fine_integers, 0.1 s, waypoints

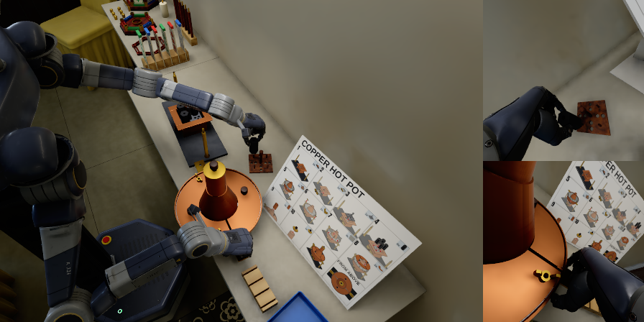R 426 -354 829, 2 0 -100, 100 0 2, 37, tips 15 11 124, 15 83 126, 7 43 74, -10 40 66, -22 39 60. L 635 -24 885, 0 0 -100, -99 -12 0, 13, tips 15 -27 124, 15 -66 125, 7 -43 67, -10 -40 60, -21 -39 54. Base. Camera 287 -706 1741, 25 57 -79, 91 -41 -1
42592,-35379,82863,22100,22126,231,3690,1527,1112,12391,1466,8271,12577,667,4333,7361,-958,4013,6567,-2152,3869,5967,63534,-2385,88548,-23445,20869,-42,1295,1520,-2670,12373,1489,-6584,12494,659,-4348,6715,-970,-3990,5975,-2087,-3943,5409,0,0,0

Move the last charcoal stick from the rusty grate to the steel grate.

42577,-35352,82887,22090,22114,209,3601,1522,1124,12392,1461,8265,12579,668,4334,7372,-960,4013,6572,-2056,3879,5967,63440,-2169,93287,-23526,20786,-58,0,1624,-4046,12008,1687,-5202,12110,653,-4345,6606,-976,-4046,5801,-2064,-3960,5264,20,-8,1
